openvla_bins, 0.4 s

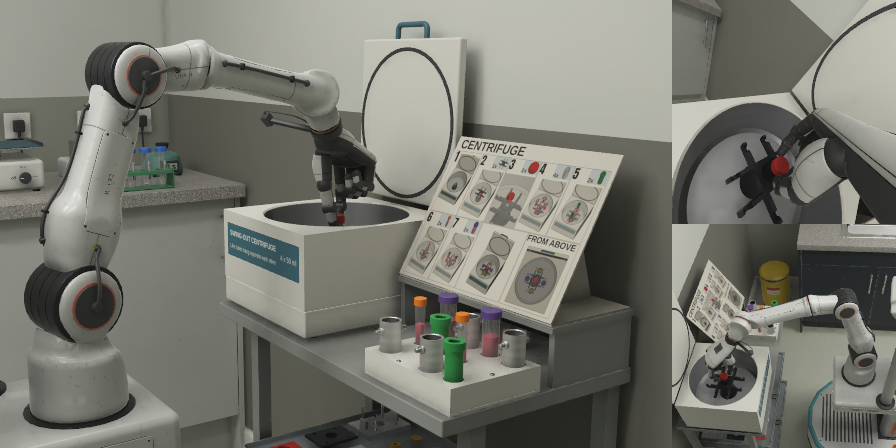R 0 -20 1850, 0 98 19, 46 -17 87, 19, tips 15 39 176, 29 95 179, 10 63 99, -14 58 88, -31 58 80. Base. Camera 531, 0 -98 -19

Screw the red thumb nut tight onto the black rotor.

128 128 128 128 128 128 0 125 138 128 132 119 127 128 128 128 128 128 128 128 128 128 128 128 128
